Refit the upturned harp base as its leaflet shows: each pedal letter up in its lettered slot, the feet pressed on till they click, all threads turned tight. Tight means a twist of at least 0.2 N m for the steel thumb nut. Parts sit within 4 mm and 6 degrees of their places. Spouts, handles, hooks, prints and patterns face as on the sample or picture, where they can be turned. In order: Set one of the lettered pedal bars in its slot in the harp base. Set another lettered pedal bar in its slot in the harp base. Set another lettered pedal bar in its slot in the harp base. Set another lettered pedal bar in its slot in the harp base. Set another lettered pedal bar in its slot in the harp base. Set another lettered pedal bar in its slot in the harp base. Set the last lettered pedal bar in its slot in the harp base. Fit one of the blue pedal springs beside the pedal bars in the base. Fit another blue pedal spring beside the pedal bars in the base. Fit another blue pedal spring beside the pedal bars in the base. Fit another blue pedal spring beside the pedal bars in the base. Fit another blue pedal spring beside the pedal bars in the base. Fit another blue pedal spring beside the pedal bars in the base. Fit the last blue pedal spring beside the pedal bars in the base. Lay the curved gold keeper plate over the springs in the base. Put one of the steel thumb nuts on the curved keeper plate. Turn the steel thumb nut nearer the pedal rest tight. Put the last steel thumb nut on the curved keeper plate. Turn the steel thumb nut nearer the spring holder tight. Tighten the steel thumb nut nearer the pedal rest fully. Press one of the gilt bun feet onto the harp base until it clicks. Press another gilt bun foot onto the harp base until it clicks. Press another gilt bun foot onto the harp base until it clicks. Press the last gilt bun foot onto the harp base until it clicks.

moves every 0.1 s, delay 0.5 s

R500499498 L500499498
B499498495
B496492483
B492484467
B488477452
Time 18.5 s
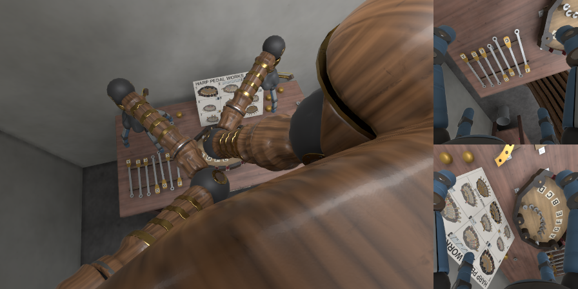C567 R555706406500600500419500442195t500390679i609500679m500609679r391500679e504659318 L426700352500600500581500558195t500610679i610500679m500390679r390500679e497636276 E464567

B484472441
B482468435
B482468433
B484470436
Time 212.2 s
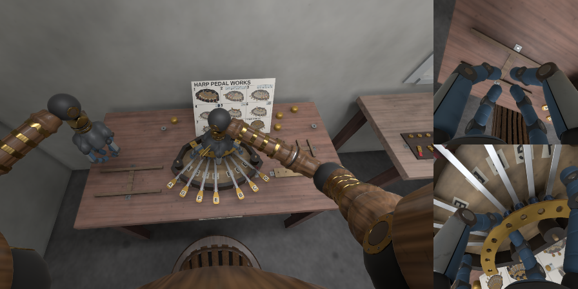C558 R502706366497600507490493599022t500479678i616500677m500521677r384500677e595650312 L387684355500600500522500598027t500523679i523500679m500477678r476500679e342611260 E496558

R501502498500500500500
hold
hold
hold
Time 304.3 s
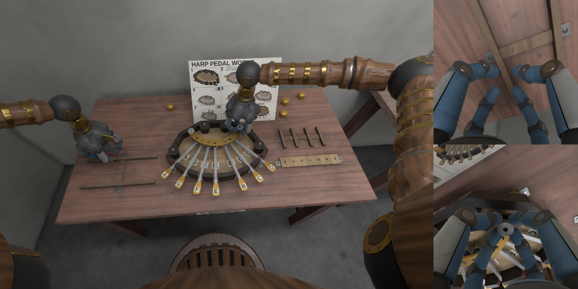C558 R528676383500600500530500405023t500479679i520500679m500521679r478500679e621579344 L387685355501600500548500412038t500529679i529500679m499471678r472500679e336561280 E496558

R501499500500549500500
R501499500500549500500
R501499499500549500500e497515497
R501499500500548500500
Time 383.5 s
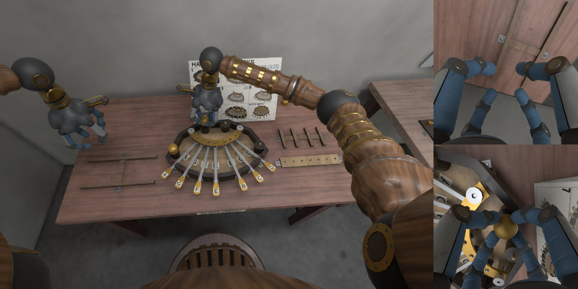C558 R488673392487599492576516563033t500473677i526500677m500526677r473500677e590608348 L387654355500600500593500465053t500536679i536500678m500464679r464500679e337541273 E496558

R502502499
R501504499
R501505499
R501505499
R501505499
R501507499
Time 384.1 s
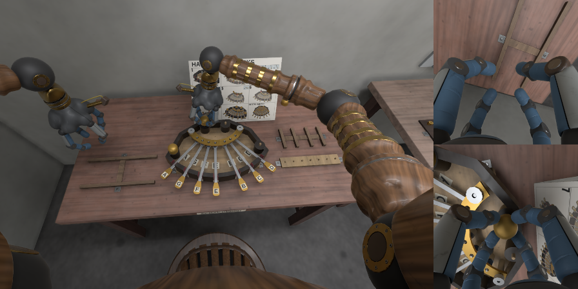C558 R489673392487599492576516563033t500473677i526500677m500526677r473500677e590608348 L387654355500600500593500465053t500536679i536500678m500464679r464500679e337541273 E496558

R501509499
R501512499 L501500500
R501514499
R501516499
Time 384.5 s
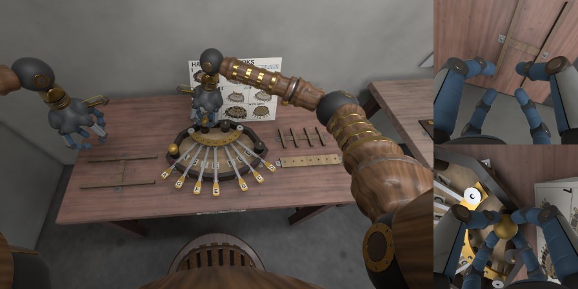C558 R488675392487599492576516563033t500473677i526500677m500526677r473500677e590609348 L387654355500600500593500465053t500536679i536500678m500464679r464500679e336541273 E496558

R501519499
R501500499
hold
L501499500
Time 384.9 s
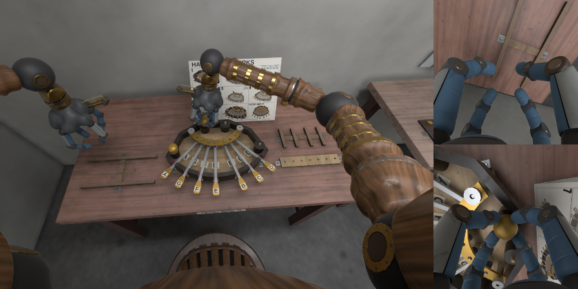C558 R488675393486599492576516563033t500473677i526500677m500526677r473499677e590610349 L387654356500600500594500465053t500536679i536500678m500464679r464500679e336542275 E496558

hold
hold
hold
hold
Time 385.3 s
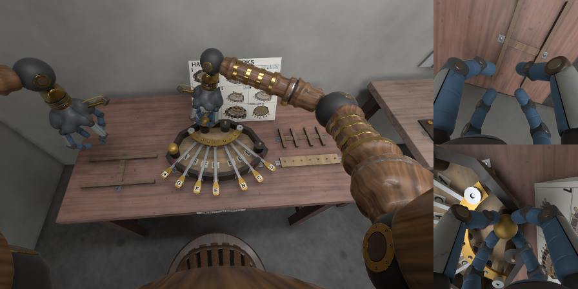C558 R488674393486599492576516563033t500473677i526499677m500526677r473499677e589610349 L387654356500600500593500465053t500536679i536500678m500464679r464500679e336542275 E496558

R502500498
hold
hold
R501496498
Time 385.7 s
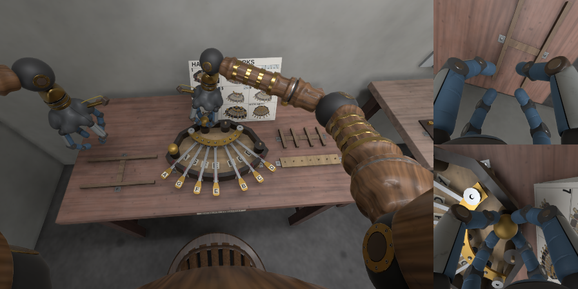C558 R488674392487599492576516563033t500473677i526500677m500526677r473499677e590610348 L387654355500600500594500465053t500536679i536500678m500464679r464500679e336541274 E496558

R501493498
R501494499
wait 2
R502499499499500501500
R502499500498500503500
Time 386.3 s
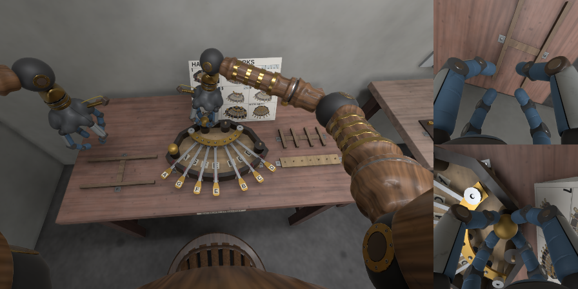C558 R488674392487599492576516563033t500473677i526500677m500526677r473499677e590610348 L387654355500600500593500465053t500536679i536500678m500464679r464500679e336541273 E496558

R502500500496500505500
R502500500496500506500
R502500500496500505500
R501499499497500504500
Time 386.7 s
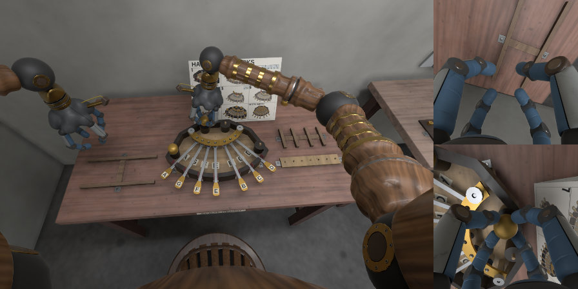C558 R488673392487599491576516563033t500473677i526500677m500526677r473499677e590610348 L387654355500600500593500465053t500536679i536500678m500464679r464500679e336541273 E496558

hold
R501500499
hold
hold
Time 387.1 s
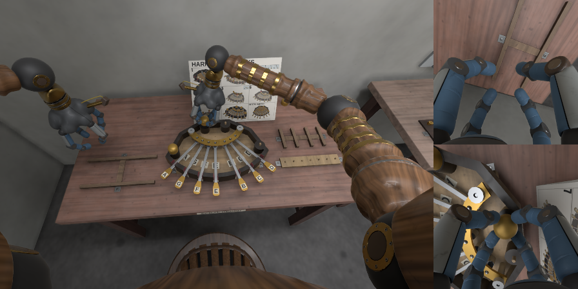C558 R489673392480597486575525561033t500473677i526500677m500526677r473499677e591612346 L387654355500600500593500465053t500536679i536500678m500464679r464500679e336541273 E496558

hold
R501500499e498496502
R501501499
R501503499
R501505499
R501505499
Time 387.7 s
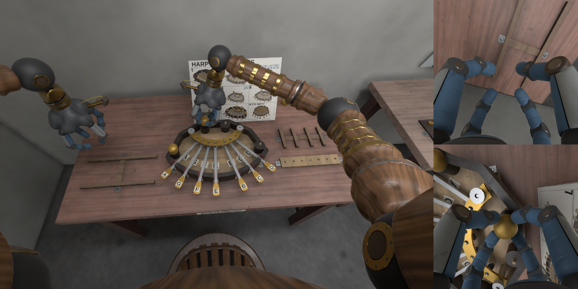C558 R488673392477596484574528561033t500473677i526500677m500526677r473499677e592613346 L387654355500600500594500465053t500536679i536500678m500464679r464500679e336541273 E496558

R501504499
R502506498
R502505498
R501505498
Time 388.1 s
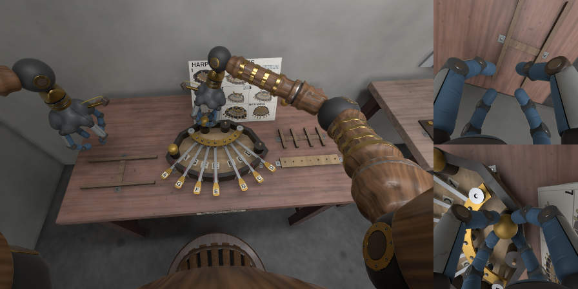C558 R488674392477596484574528561033t500473677i526500677m500526677r473499677e592613346 L387655355500600500594500465053t500536679i536500678m500464679r464500679e336542273 E496558

R501505498
R502506498
R502509499
R501510499
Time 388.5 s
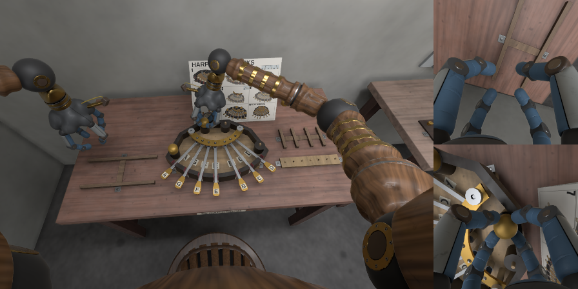C558 R488677392477596484574528561033t500473677i527499677m500526677r473500677e592614345 L387655355500600500594500465053t500536679i536500678m500464679r464500679e337542273 E496558

R501512499
R501500499
hold
hold
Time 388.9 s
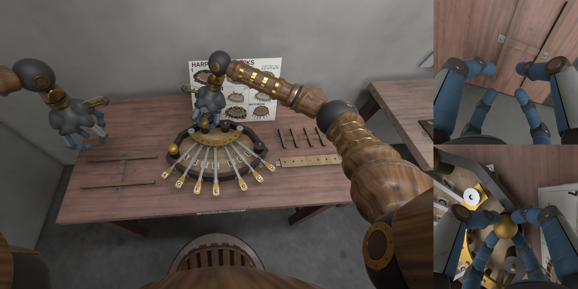C558 R488678392477596485574528561033t500473677i527499677m500526677r473499677e592615345 L387655355500600500594500465053t500536679i536500678m500464679r464500679e336542274 E496558

R501500498500500500500
hold
hold
R501500498
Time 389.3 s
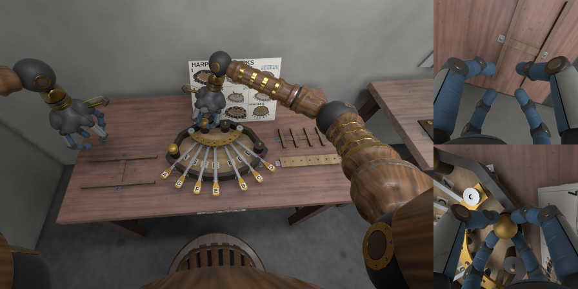C558 R488678393477596485574528561033t500473677i527499677m500526677r473499677e591615345 L387655355500600500593500465053t500536679i536500678m500464679r464500679e336542275 E496558

R501499498
hold
hold
Rt500514493i479500489m500479489r522500489
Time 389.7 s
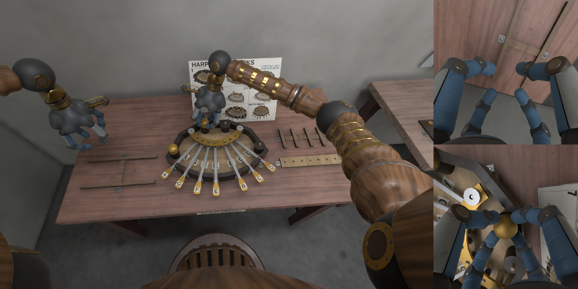C558 R488678392477596485574528561033t500473677i526499677m500526677r473499677e591615345 L387655355500600500593500465053t500536679i536500678m500464679r464500679e336542274 E496558

Rt500499500i499500500m500499500r501500500
Ri501500500m500501500r499500500
R501499499t500499500i501500500m500501500r499500500
Rt500499499i501500499m500501499r499500499
Rt500498499i502500499m500502499r498500499
